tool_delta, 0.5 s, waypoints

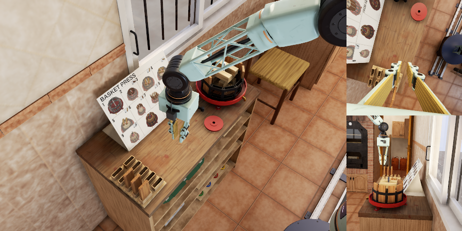R 14 971 678, 1 100 1, 87 0 -50, 20. Camera 2051, -1 78 63, 100 1 0

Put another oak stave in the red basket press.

R297471533500499519503
